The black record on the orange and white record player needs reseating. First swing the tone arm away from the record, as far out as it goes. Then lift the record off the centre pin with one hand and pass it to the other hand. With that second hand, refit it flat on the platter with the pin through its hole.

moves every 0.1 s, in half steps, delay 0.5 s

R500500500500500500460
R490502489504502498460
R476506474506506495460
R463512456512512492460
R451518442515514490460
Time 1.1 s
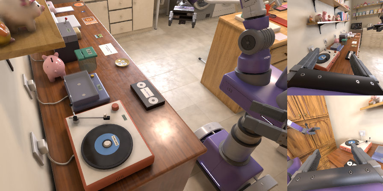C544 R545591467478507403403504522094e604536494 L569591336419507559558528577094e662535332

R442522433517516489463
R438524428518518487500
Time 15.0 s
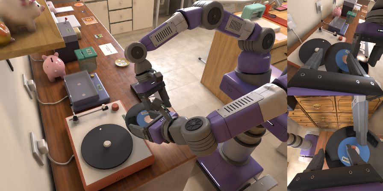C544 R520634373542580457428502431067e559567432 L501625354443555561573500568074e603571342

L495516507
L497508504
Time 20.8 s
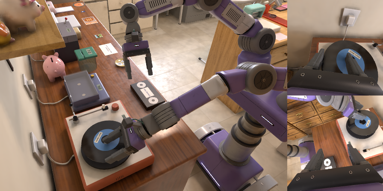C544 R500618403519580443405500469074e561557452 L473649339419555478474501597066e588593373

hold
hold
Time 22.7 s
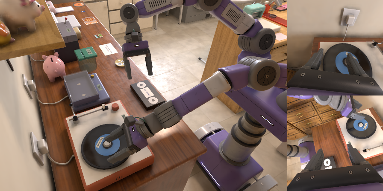C544 R500618403519580443405500468074e561557452 L477643339419554477474503597071e591578372

L538486508
L523494502
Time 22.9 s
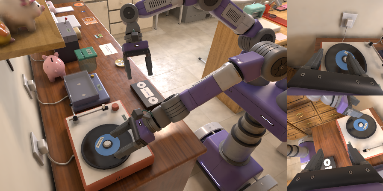C544 R500618403519580443405500468074e561557452 L484637341419554476473503596071e597565365

L511500499
hold
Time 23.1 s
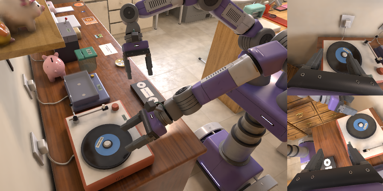C544 R500618403519580443405500468074e561557452 L492631344419554477474503597071e603557361

hold
hold
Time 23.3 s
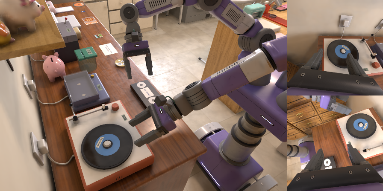C544 R500618403519580443405500468074e561557452 L497629346419554478475502597071e607553359

hold
hold
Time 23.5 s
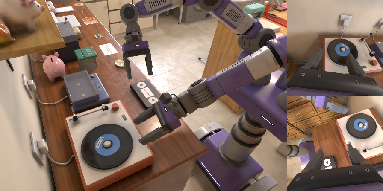C544 R500618403519580443405500468074e561557452 L500629346419554477474502597071e607552359

hold
hold
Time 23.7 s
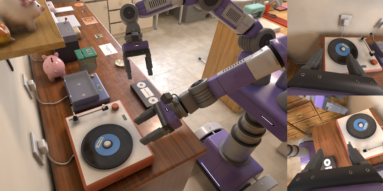C544 R500618403519580443405500468074e561557452 L500629346419554477474502597071e607552359

hold
hold
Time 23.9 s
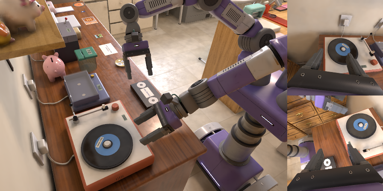C544 R500618403519580443405500468074e561557452 L500629346419555477474502597071e607552359

hold
hold
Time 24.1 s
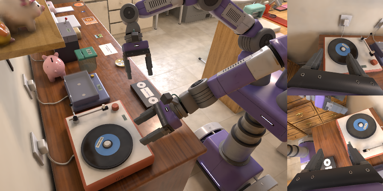C544 R500618403519580443405500469074e561557452 L500629346419555477474502597071e607552359

hold
hold
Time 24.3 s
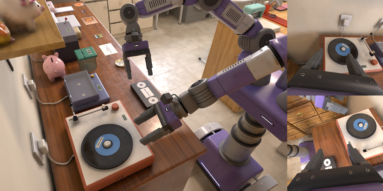C544 R500618403519580443405500468074e561557452 L500629346419555477474502597071e607552359

done
